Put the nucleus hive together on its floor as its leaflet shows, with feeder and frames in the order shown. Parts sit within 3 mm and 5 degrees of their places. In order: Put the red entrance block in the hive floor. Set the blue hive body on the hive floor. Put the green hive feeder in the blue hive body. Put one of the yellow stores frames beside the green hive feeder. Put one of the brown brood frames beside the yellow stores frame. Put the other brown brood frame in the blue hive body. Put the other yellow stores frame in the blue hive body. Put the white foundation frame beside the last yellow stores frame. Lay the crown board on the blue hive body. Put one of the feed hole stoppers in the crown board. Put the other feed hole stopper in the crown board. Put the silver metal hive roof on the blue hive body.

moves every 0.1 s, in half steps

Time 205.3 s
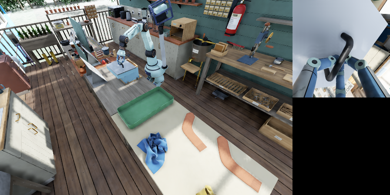C544 R418665562469590470427457447000t500489645i504499646m494500645e487600650

R511492606
R512494603
R512496603
R511500601
R511508599
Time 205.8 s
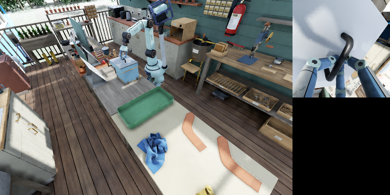C544 R422665590469590470426457448000t500489645i504499646m494500645e501595669

R510514591
R508514571502502499500
R505510549
R502504525
R501498510
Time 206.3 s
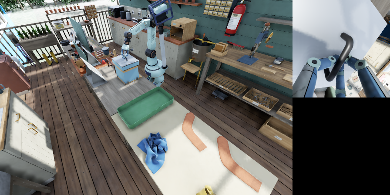C544 R423669604469590470426458448000t500489645i504499646m494500645e512595674

hold
hold
R497504497500502494500
R494512496499504490500
hold
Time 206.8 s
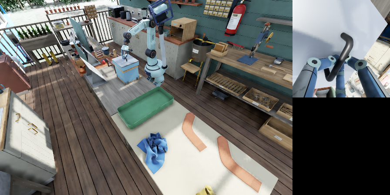C544 R423671603473592471423461450000t500489645i504499646m494500645e510595673

R501500502
hold
hold
R500498500501500497500
R502502499
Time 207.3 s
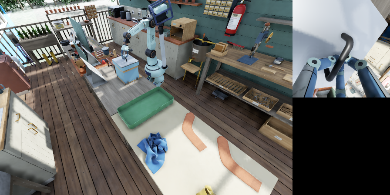C544 R423671603473592471423462449000t500489645i504499646m494500645e510595672

R503506501
R503506501
R503506501501500497500
R503506501
R501508502
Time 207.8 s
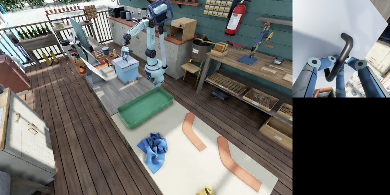C544 R423674603474592471422463449000t500489645i504499646m494500645e509595671

R501508502
R500506500
R500506500
R503508501
R503508501
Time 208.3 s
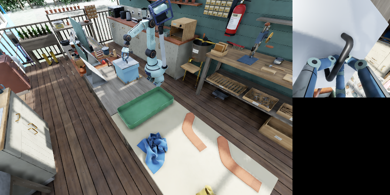C544 R423677603474592471422463449000t500489645i504499646m494500645e508595671

R500508500
R500508500
R501508502
R501508502
R501506502
